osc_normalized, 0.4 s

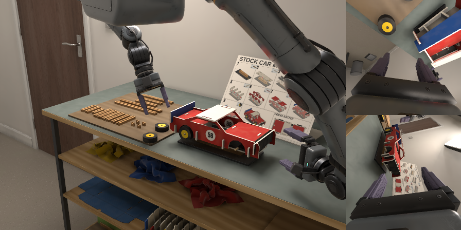R 397 -205 130, 8 100 0, 0 0 100, 94. L 181 233 148, 9 -53 -84, 87 -37 32, 72. Base. Camera -360 -893 610, 44 82 -37, 88 -47 0

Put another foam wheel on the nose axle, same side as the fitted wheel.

[0.000, 0.000, 0.000, 0.000, 0.000, 0.000, -1.00, -0.065, 0.119, 0.066, -0.166, 0.426, -0.025, -0.53, 0.000, 0.000, 0.000]
